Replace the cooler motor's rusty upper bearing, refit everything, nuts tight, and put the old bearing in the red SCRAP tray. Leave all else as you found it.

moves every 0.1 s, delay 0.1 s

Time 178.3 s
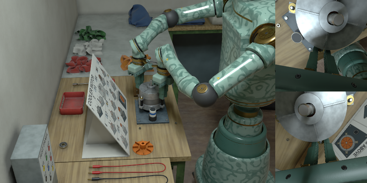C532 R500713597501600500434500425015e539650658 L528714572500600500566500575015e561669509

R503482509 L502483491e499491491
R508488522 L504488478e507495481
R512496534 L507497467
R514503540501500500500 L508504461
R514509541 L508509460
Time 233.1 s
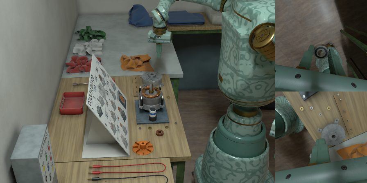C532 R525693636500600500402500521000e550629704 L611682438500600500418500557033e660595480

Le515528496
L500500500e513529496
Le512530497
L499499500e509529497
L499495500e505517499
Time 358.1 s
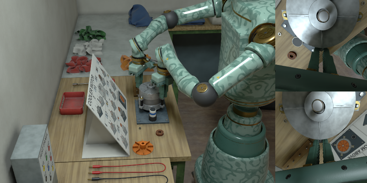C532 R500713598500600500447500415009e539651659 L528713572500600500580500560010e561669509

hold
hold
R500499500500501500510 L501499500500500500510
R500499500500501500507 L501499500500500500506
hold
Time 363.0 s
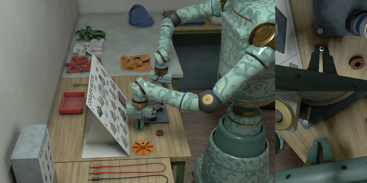C532 R527738616500600500402500520009e545659683 L501739544500600500598500480009e567681514

R501489500 L501487499
R500483500 L501480500
R500477500 L501473500
R500470500 L501465501
R501465499 L501460503
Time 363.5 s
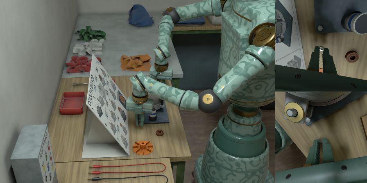C532 R527731617500600500402500520009e544655684 L501730544500600500598500480009e566678512

R500460497 L501456509
R499458494 L502456518
R499463485 L503467531
R498470476 L504480541
R496482472 L503491541e488496525
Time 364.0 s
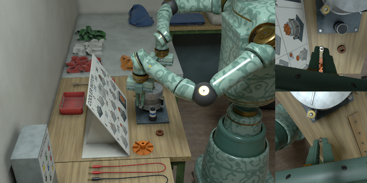C532 R527710613500600500402500521009e541642683 L502709552499600500598501480009e560669512

R497495472 L502497535e492500525
R498504478 L502503527
R499507486500500500500 L502507518
R500507493 L501507509
R500505498 L500505502
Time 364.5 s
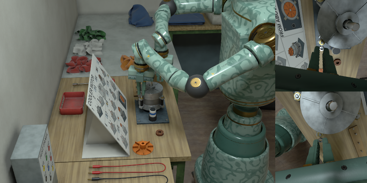C532 R525708600500600500402500521009e538640671 L503708570500600500598500480009e556669523

L501503500
hold
hold
R501500500 L500499500
hold
hold
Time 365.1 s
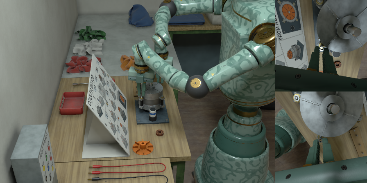C532 R525709600500600500402500521009e538641670 L503710570500600500598500480009e556670524

R500502501 L501501500
R500504501 L501503500
R501504500 L500504500
R501503500 L500504500
R501503500 L501503500
R500502500
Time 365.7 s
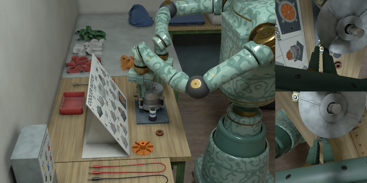C532 R525711600500600500402500521009e538643670 L503712570500600500598500480009e557671524

R500501500 L500501500
hold
hold
R501501500500517500500 L500500501500517500500
R502501500500535499500 L499500501500535500500
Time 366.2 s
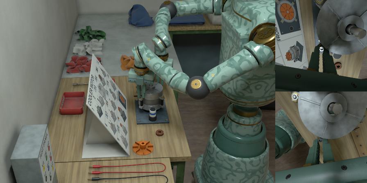C532 R525712600500600500402500521009e538643670 L503712570500600500598500480009e557671524

R502501499501544499500 L499500501499544500500
R502501498501548500500 L499500502499548501500e502505506
R502501498501548500500 L499500502500548501500
R502501498500544499500 L500500502500543500500
R501499499500527500500 L500498501500527500500
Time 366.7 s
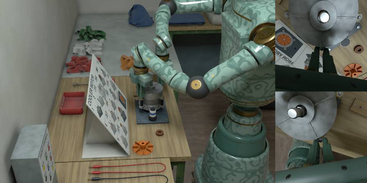C532 R526712599500600500447500585009e537638668 L502712571500600500553500415009e557672527

R501497500500509500500 L501496501
hold
hold
R500498500500492500505 L501498499500491500505
R499500501500481501500 L501499498500480500500
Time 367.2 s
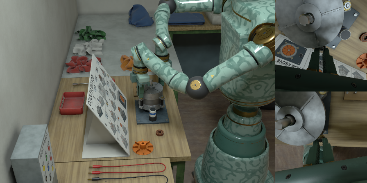C532 R526712599500600500468500595009e537636668 L502712571500600500532500405009e557672527

R499501502500464501500 L501500497500464500500
R498501502500449500500 L501501498501450499500e500500496
R498501502499443500500 L503501498501443499500
R498500502499446500500 L504500498501446500500
R499499501500467501500 L502499499500466500500
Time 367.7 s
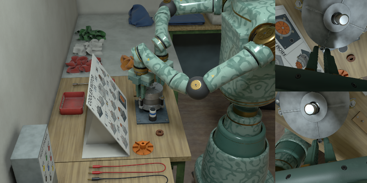C532 R525712600501600500412501548014e538641670 L502713570500600500588500452014e557672525

R500499500500488501500
hold
hold
R501500500500509500493 L501499500500509500493
R502500500500521500500 L500499501500520500500
